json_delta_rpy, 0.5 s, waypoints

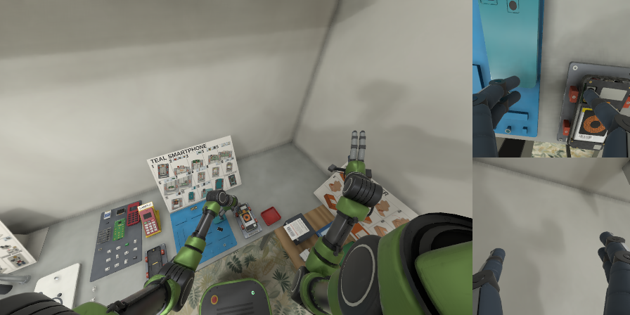R 500 -539 1274, 87 -46 20, -3 34 94, 126, tips 0 -75 146, 12 74 147, -12 74 147. L 505 -27 805, -2 4 -100, 30 -95 -4, 88, tips 0 54 146, 12 -51 147, -12 -51 146. Base. Camera 111 -12 1707, 67 -9 -73, -13 -99 0

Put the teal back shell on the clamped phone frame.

{"right": {"position": {"x": 0.3, "y": 0.4, "z": 0.0}, "rotation": {"roll": 0.2, "pitch": 0.5, "yaw": -0.1}, "thumb": {"thumb_x": 0.0, "thumb_y": 0.1, "thumb_z": 0.0}, "index": {"index_x": 0.0, "index_y": -0.1, "index_z": 0.1}, "middle": {"middle_x": 0.0, "middle_y": -0.1, "middle_z": 0.1}}, "left": {"position": {"x": 45.5, "y": 82.6, "z": -4.0}, "rotation": {"roll": -2.4, "pitch": -0.5, "yaw": 0.1}, "grip": 0.68, "thumb": {"thumb_x": 0.0, "thumb_y": -2.9, "thumb_z": 0.1}, "index": {"index_x": 0.0, "index_y": -0.1, "index_z": 0.3}, "middle": {"middle_x": 0.0, "middle_y": -0.2, "middle_z": 0.7}}, "base": {"forward": 0.5, "left": 0.3, "turn_left": 0.0}}
